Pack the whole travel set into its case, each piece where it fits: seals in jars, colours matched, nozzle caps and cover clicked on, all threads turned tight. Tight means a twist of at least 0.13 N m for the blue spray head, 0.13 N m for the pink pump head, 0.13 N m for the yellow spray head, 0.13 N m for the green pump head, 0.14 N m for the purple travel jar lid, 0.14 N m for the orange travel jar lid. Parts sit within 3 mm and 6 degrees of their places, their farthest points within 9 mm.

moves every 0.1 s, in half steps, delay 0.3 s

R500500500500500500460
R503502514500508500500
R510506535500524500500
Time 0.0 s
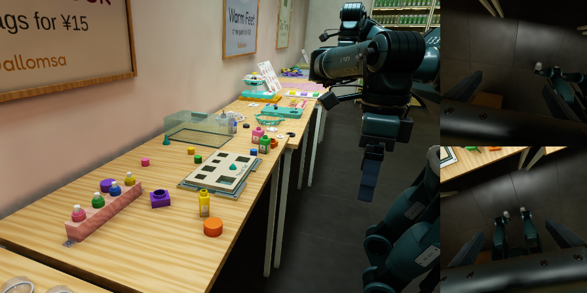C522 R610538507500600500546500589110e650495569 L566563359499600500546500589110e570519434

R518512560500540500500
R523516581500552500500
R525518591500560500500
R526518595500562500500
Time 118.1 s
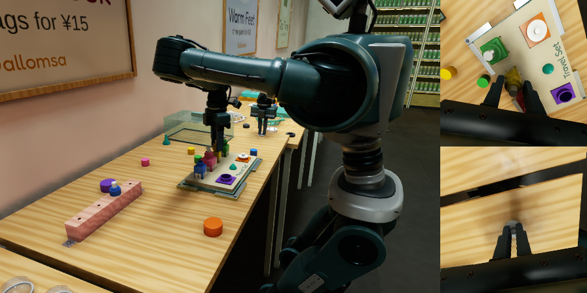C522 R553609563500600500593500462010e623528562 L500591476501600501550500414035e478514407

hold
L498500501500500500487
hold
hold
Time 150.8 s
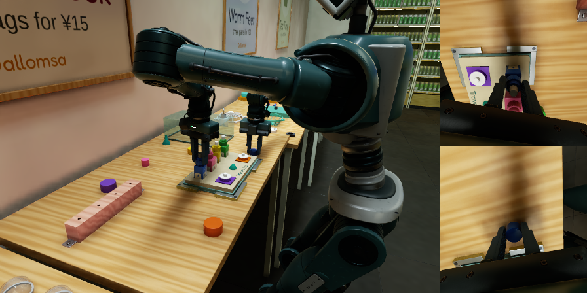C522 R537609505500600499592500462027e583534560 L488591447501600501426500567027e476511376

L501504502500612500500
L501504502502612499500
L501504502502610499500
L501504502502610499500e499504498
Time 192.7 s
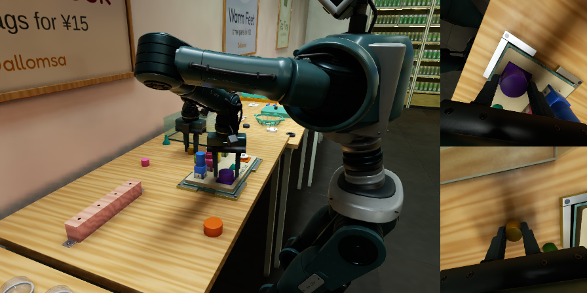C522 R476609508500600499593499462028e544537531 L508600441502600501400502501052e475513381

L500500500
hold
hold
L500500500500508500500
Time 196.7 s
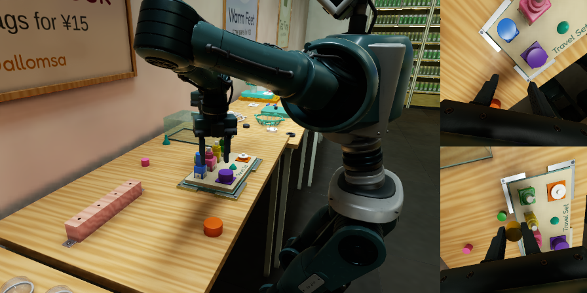C522 R494578484501600500592499462028e547521536 L498582427500600501597500525054e483501360

R505526493
R499524498 L500500500500500500500
R498518501
R500510500
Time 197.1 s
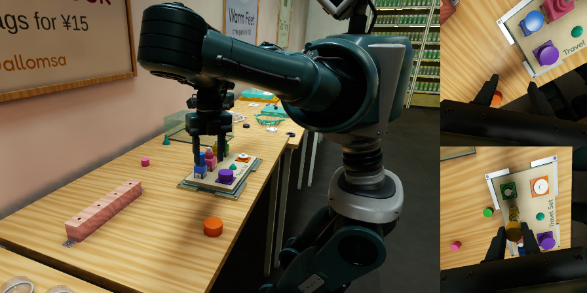C522 R500578477502600500592498462028e546520534 L495580422500600500593500537054e486504351

hold
hold
hold
R502510499498500501490
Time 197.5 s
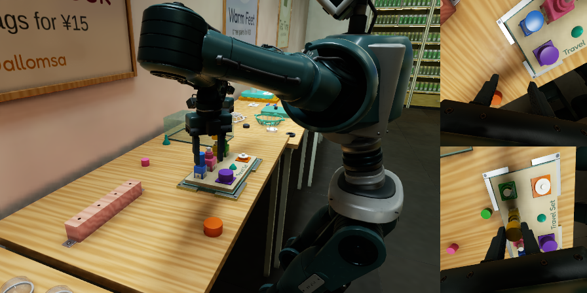C522 R499582477502600500592498462028e545522534 L495580422500600500593500537054e486504351

R504522500499500503500
R503528501
R500528500
R500528500
R500526500
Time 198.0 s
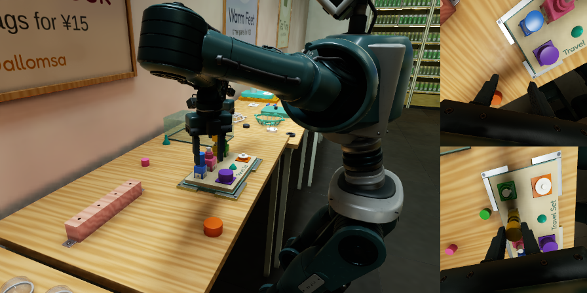C522 R500584477501600500592499462027e546523534 L495580422500600500593500537054e486504351

R500524500
R501530502
R501532502
hold
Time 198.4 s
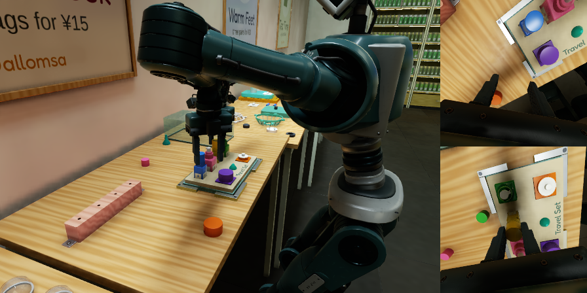C522 R500589476501600500593499462027e546526534 L495580422500600500593500537054e486504351

hold
hold
R501516502
R501504502501500497511
R501500502
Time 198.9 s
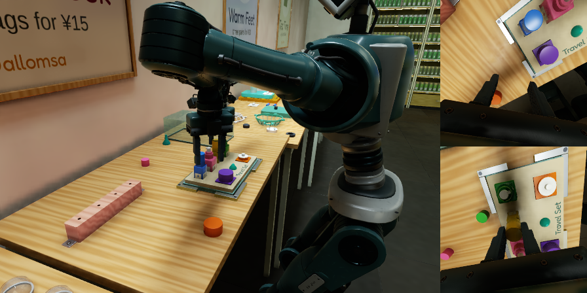C522 R500589476500600500593500462027e546526534 L496580422500600500593500537054e486504351

R500500500500500500500
hold
R500496500500498500500
R500484500500482500500
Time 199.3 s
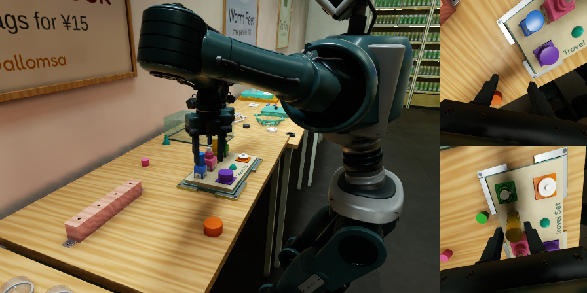C522 R500589477502600500593499462038e545526534 L495580422500600500593500537054e486504351

R498468501501464502513
R488458507501446502500
R475458513500432500500
R458478523500424500500
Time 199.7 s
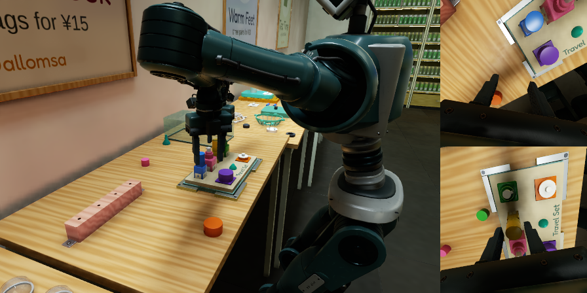C522 R500587477501600500596499471038e546525534 L495580422500600500593500537054e486504351

R446504527500422500500
R446528527500420500500
R454544525500418500500
R467554518498420501500
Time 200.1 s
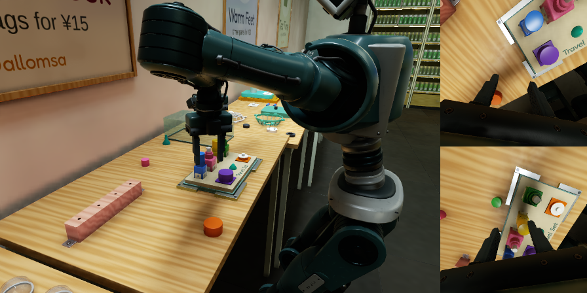C522 R493580481500600500597500523051e545522534 L495580422500600500593500537054e486504351

R477560512498424501500
R488554507501436502500
R494542501501450502500
R499532498500468500500
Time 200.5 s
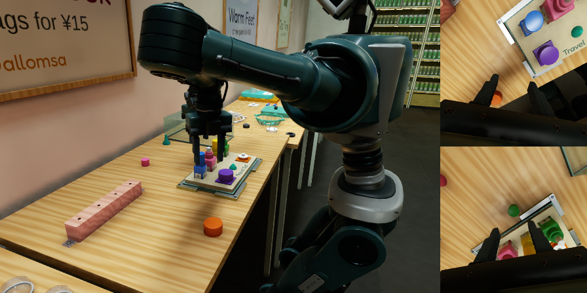C522 R484590485501600499567500574051e543527531 L495580422500600500593500537054e486504351

R500524500500484500500
R498518501501494502500
R500516500
R500510500500500500500
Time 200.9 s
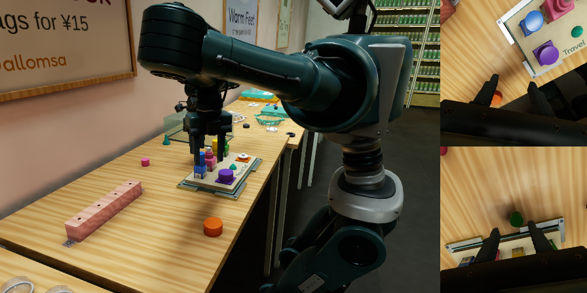C522 R483599486501600499540500592051e542532529 L495580422500600500593500537054e486504351

hold
hold
hold
R502514508500500500490
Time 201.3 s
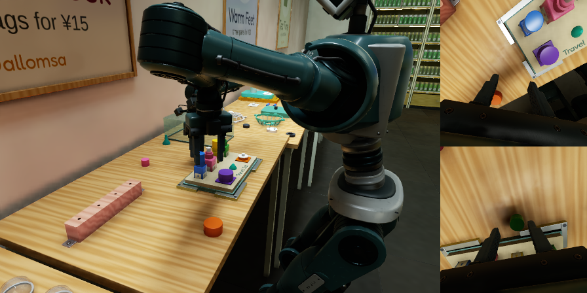C522 R483602486500600500538500593051e542534529 L495580422500600500593500537054e486504351

R500528513
R501534511
R501532502
R500518500
hold
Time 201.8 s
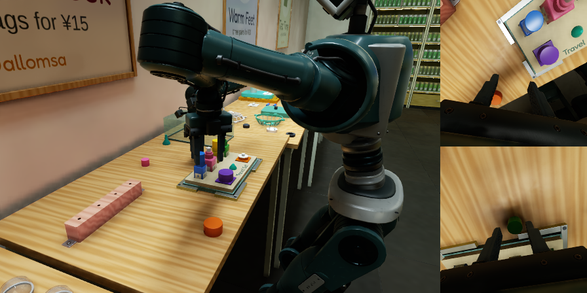C522 R483605487500600500538500593041e543535529 L495580422500600500593500537054e486504351

hold
R500500500500500500481
hold
hold
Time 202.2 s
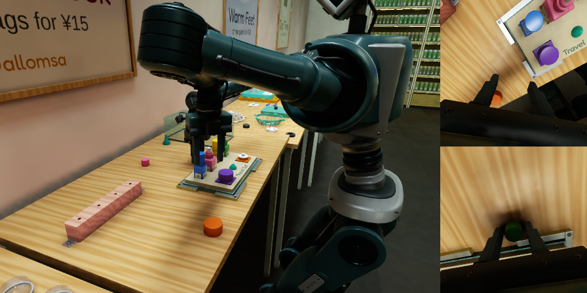C522 R483609488500600500538500593041e543537529 L495580422500600500593500537054e486504351

hold
hold
R500500500500500500493
R500500500500500500504
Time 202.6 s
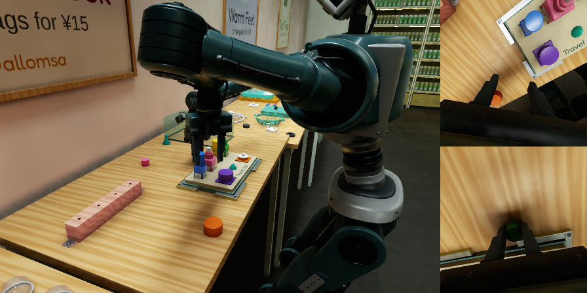C522 R483609488500600500538500593028e543537529 L495580422500600500593500537054e486504351

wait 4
R500478500
R503450501
R513426502
R523412504e511444524
R538410507501500497500e519444531
R552412508
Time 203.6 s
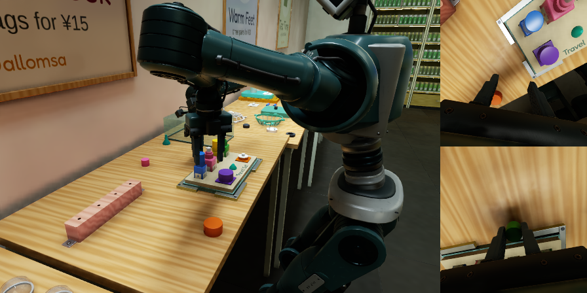C522 R484602488500600500538500593028e543534530 L495580422500600500593500537054e486504351

R565422510
R572434511
R565468510501500497500
R550500509
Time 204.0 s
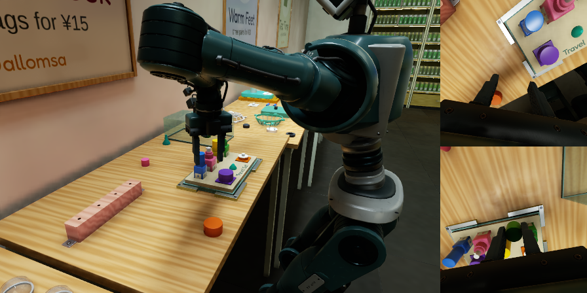C522 R493582489500600500538500593028e547523537 L495580422500600500593500537054e486504351

R527518503
R510524501
R500524500
R500520500
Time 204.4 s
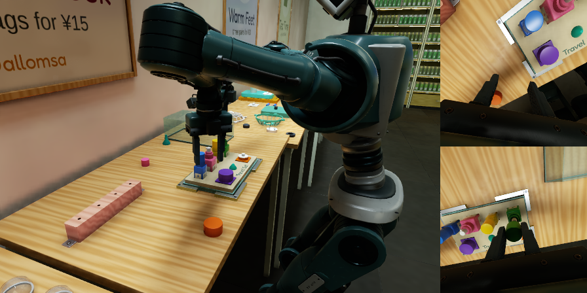C522 R506577491501600500538499593028e555519544 L495580422500600500593500537054e486504351

R500512500
hold
hold
hold
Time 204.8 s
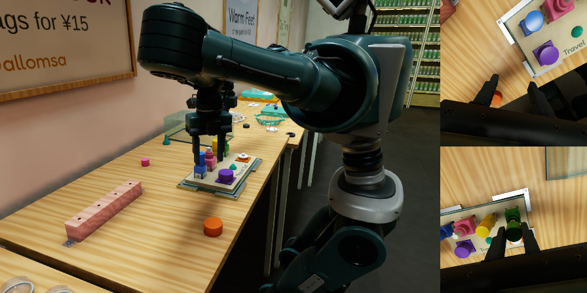C522 R506582491502600500538499593028e556521545 L495580422500600500593500537054e486504351

R499510498500500500490
R498522496
R498526496
R499526498
R500526500
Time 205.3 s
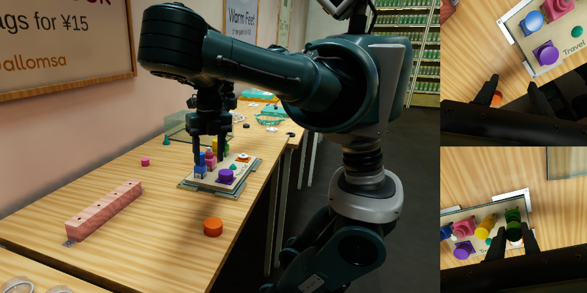C522 R506583491502600500538499593027e556522545 L495580422500600500593500537054e486504351

R500526500
R500526500
R502530499
R502532499
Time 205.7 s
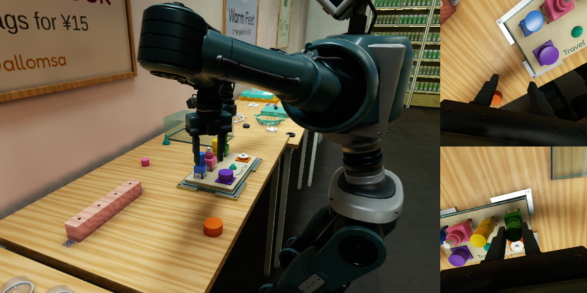C522 R506589491502600500538499593027e555525544 L495580422500600500593500537054e486504351

hold
hold
hold
R502516499
R502504499499500498511
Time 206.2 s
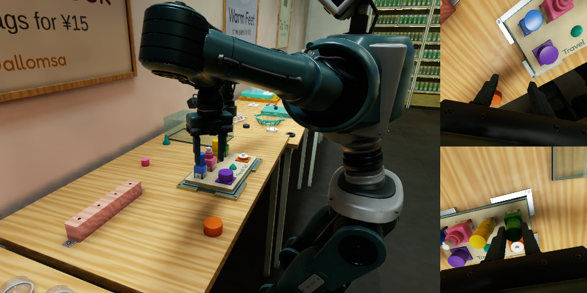C522 R506589491501600500538499593027e555526544 L496580422500600500593500537054e486504351

R502500499
hold
hold
hold
R498498501
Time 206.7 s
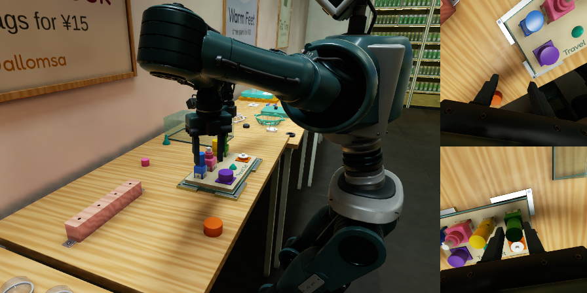C522 R506589490501600500538500593038e555526545 L495580422500600500593500537054e486505351

R500492500
R500472500
R501454502
R501452502
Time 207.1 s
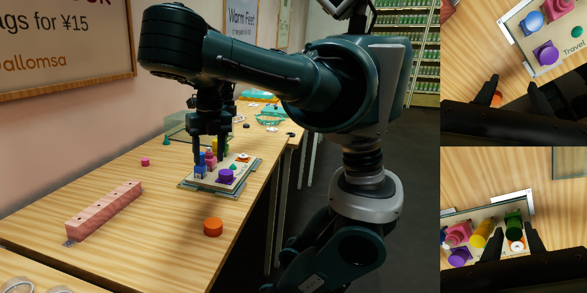C522 R506589491501600500538500593038e555526545 L495580422500600500593500537054e486504351

R500464500
R500482500
hold
hold
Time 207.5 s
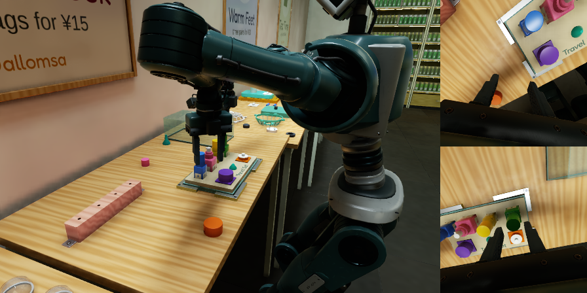C522 R506580491501600500538500593038e556522545 L495580422500600500593500537054e486504351

hold
B502498504
B506492515
B513484530
L499500503 B519477542
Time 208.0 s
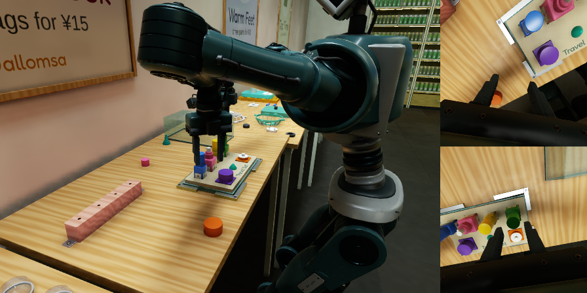C522 R506578491501600500538500593038e556520545 L495580422500600500593500537054e486504351

B523473549
B523472551
B521476546
B516481537
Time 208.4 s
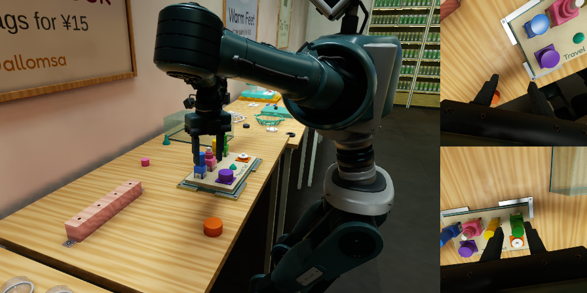C522 R498578492501600500528500596038e545520550 L494580423500600500589500546054e491504350

B510488522
B503496508
hold
hold
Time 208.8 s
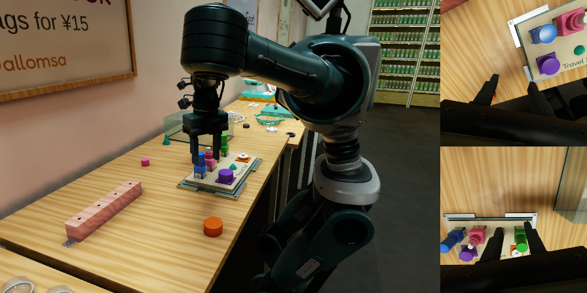C522 R488579492501600500516500599038e525521556 L493580423500600500582500557054e500504351

hold
hold
hold
hold
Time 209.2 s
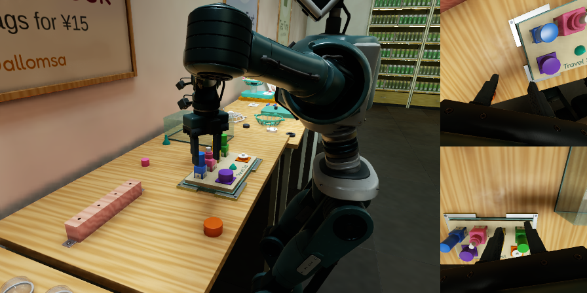C522 R488578492501600500515500599038e524521556 L493580423500600500582500558054e501504351

R482504517500516500508 L500478494500484500513
R462508537500534500500 L504462482500466500500
R444512554500550500500 L508484454500448500500
R432514564500562500500 L513518424500438500500e565554426
R426514570500568500500 L515536409500432500500e583580417
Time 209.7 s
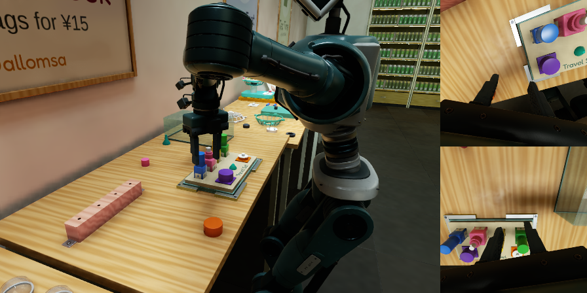C522 R486579493501600500520500598041e524521557 L493578422500600500579500562055e502504350

R423516575500568500500 L514544407500428500500e598582424
R423516577501568502500 L515546409501428502500
R425516574501570502500 L514548415498432501500
R424516572501570502500 L512554437498440501500
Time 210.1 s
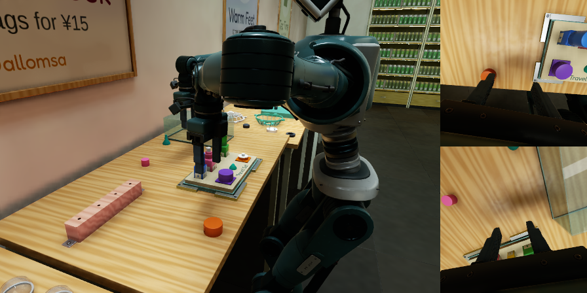C522 R472582507502600500560499580046e525523558 L496579408500600500544499590067e515514336

R426520570501568502500 L506556461500452500500e542516487
R440534555501560502500 L504544482500470500500e514498496
R459546538501550502500 L500532494498484501500
R479544516500532500500 L498522501
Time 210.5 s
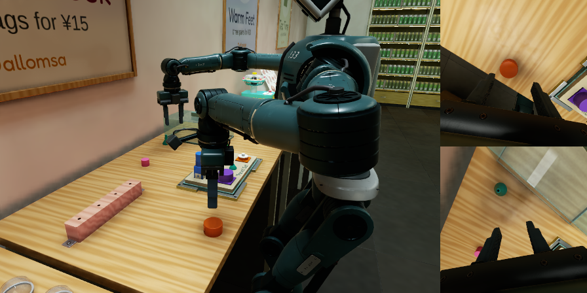C522 R456585524501600499593499538046e522525555 L498590390500600500494500600067e537528326

R493534504500516500500 L500518500500498500500
R498526499501506502500 L500510500
R499518498
R499510498 L501500502
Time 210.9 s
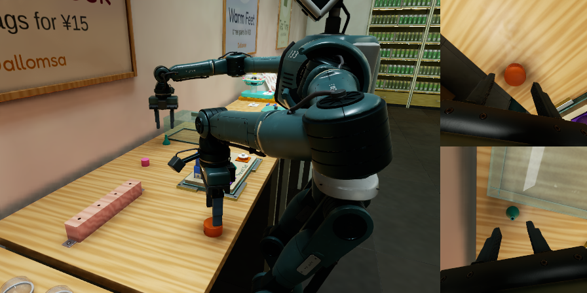C522 R446594533501600499600499501046e518530548 L499598388500600500478500598067e538528326

R500504500
R500502500500500500500
R500500500
R500502500500500500476
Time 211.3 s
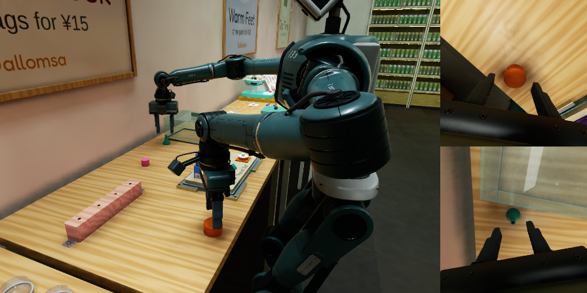C522 R446598533500600499600500498046e518532547 L499600388500600500477500597067e537528326

R502512508
R502526516
R501532512
R501530504
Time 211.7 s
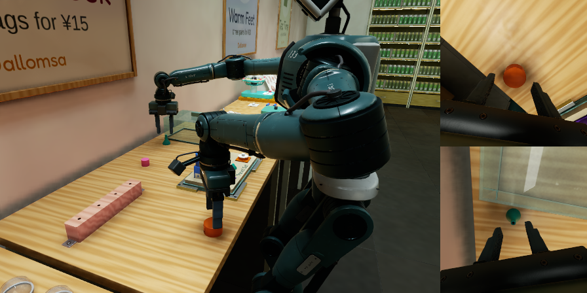C522 R446599533500600499600500498037e518532547 L499600388500600500478500597067e537528326

R500518500
R500506500
hold
R500500500500500500486
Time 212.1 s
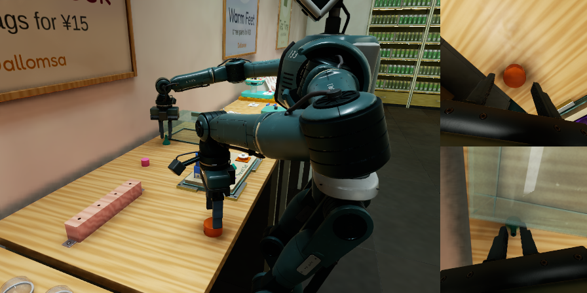C522 R447605535501600499600499498022e519535547 L499600388500600500478500597067e537528326

hold
hold
hold
hold
hold
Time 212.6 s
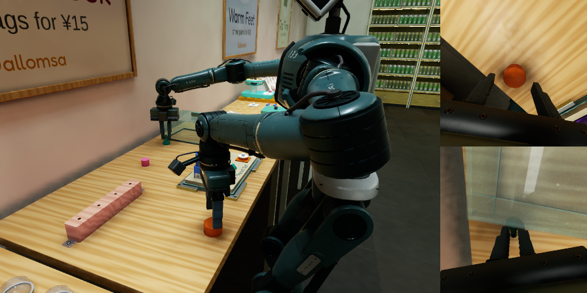C522 R447605535500600499600500498012e519536547 L499600388500600500478500597067e537528326

R503476497
R510452491
R529444469
R552450447
R565458433
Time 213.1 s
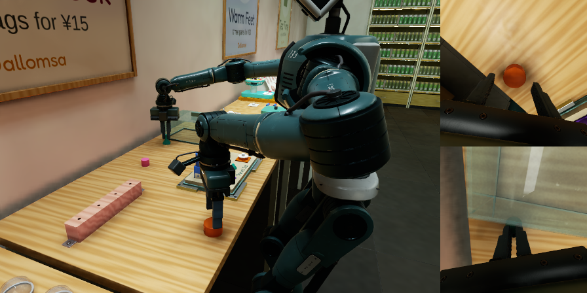C522 R447603535501600499600499498010e519535548 L499600388500600500478500597067e537528326

R569464427501500498500
R571466425
R571468425
R573468424
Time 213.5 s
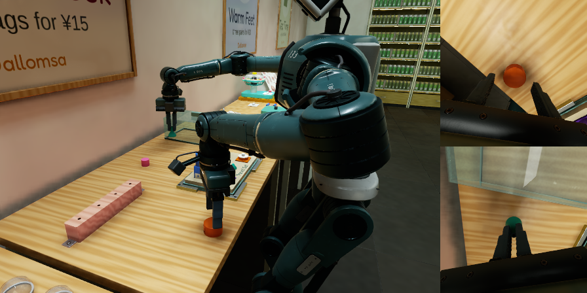C522 R456592525500600499600500498010e523528556 L499600388500600500478500597067e537528326

R573466424e499474498
R573466424
R571466425
R570466423499500498500
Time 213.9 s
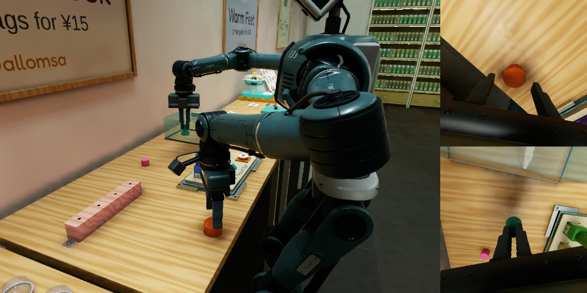C522 R472585508500600500600500498010e525524559 L499600388500600500478500597067e537528326

R572468422
R571466425499500498500
R571468425
R571478425499500498500
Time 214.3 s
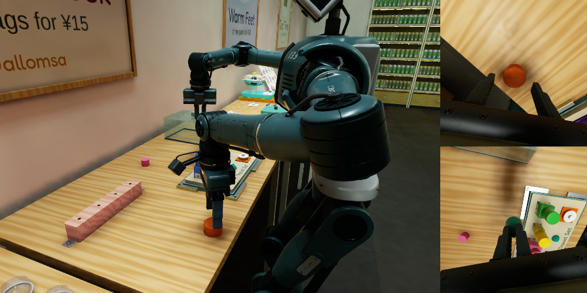C522 R487577491501600500600499498010e523519556 L499600388500600500478500597067e538528326

R571494425
R561526434
R549556445499500498500
R532572464
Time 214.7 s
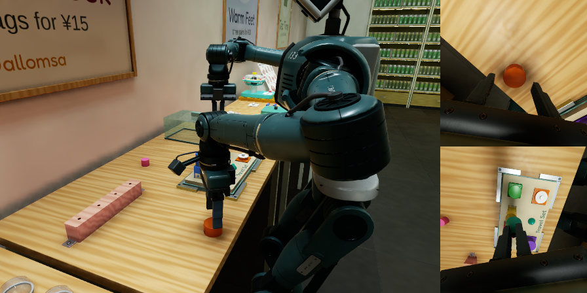C522 R503570474501600500600499498010e518515547 L499600388500600500478500597067e537528326

R514572484
R503554497
R500536500
R500524500
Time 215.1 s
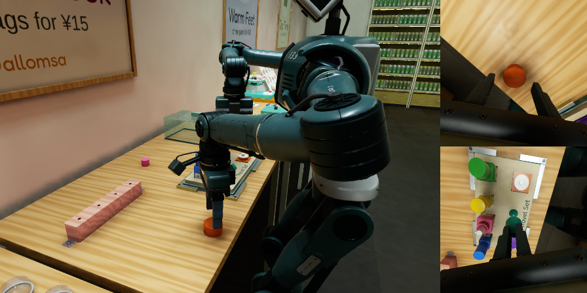C522 R514580462502600500600498498010e513519536 L499600388500600500478500597067e537528326

R500520500
R500512500
hold
hold
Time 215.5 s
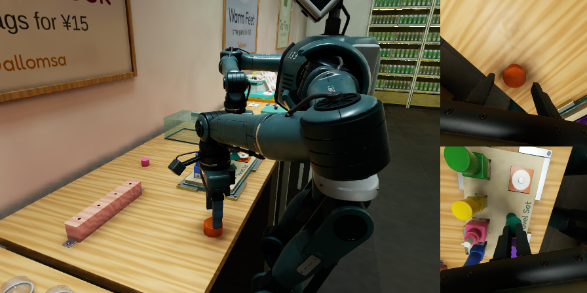C522 R514590462503600500600497498010e513525535 L499600388500600500478500597067e538528326

R496508499501500502500 L498516501500500500490
R492518500 L497532503
R494524500501500502500 L497536503
R498524501 L498532501500500500483
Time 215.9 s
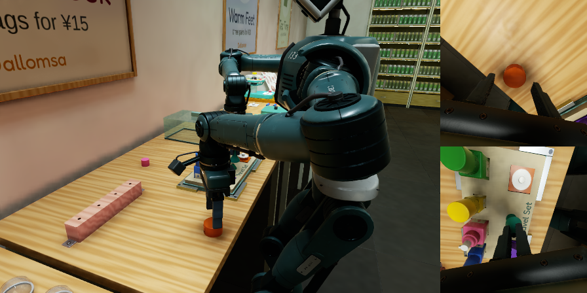C522 R514591462502600500600498498010e513525535 L499600388500600500478500597067e538528326

R500522500 L500518500
R500520500
hold
hold
